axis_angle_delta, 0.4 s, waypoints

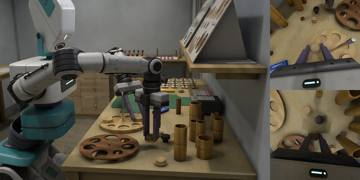R 531 -242 50, -1 -2 -100, 76 -65 1, 37. L 460 12 38, 37 -44 -82, -77 -64 0, 50. Base. Camera 579 -1248 458, -10 97 -23, 99 10 -2

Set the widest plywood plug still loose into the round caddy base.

right position: -7.0 8.8 1.5; rotation: -0.71 0.71 -0.02 3.4; gripper: 2.7
left position: -0.3 1.1 1.3; rotation: 0.12 0.08 0.99 0.5
